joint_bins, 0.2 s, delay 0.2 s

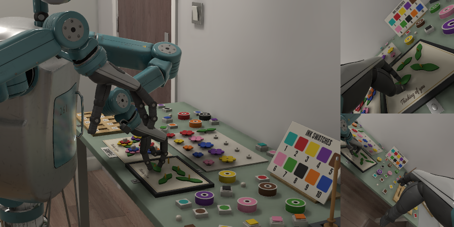R joints 110 98 -70 136 -76 75 -168, 361 -324 263, 0 0 -100, 86 50 0, 96, tips 15 -12 123, 21 106 124, 4 106 125. L joints 93 12 -112 128 50 -111 149, 377 73 26, 4 2 -100, -86 -50 -4, 6, tips 15 -31 125, 16 -60 126, 7 -44 72. Torso joints 243. Base. Camera 562 -1302 564, -10 96 -27, 99 10 0

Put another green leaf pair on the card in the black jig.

128 128 128 128 128 128 128 255 128 128 128 128 128 128 128 128 128 128 128 128 128 128 128 128 31 128 131 128 128 125 128 128 128 128 128 128 128 128
